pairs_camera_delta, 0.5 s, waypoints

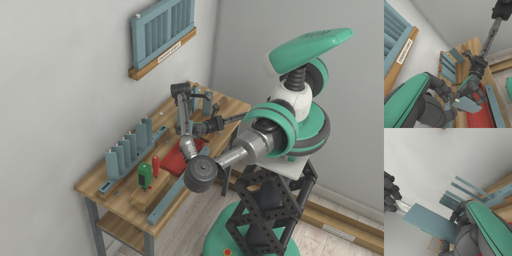R -26 39 1608, -27 50 -83, -96 -21 18, 26, tips 16 19 106, 16 75 107, 6 45 64, -10 42 58, -22 41 52. L -23 -57 1514, -7 74 67, -14 66 -74, 17, tips 15 -31 124, 23 -63 125, 6 -63 125, -10 -40 67, -22 -39 60. Base. Camera 1291, 6 -73 -68

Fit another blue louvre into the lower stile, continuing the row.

R: position x=+0 y=+0 z=+0 grip=-15 thumb thumb_x=+0 thumb_y=+3 thumb_z=-1 index index_x=+0 index_y=-4 index_z=+0 middle middle_x=+0 middle_y=+0 middle_z=+0 ring ring_x=-1 ring_y=-1 ring_z=+0 little little_x=+0 little_y=+0 little_z=+1 | L: position x=+6 y=-1 z=+14 rotation rx=+0.4 ry=+0.6 rz=+0.5 thumb thumb_x=+0 thumb_y=+0 thumb_z=+0 index index_x=+0 index_y=+0 index_z=+0 middle middle_x=+0 middle_y=+0 middle_z=+0 ring ring_x=+0 ring_y=+0 ring_z=+0 little little_x=+0 little_y=+0 little_z=+0 | base forward=+0 left=+0 turn_left=+0.0
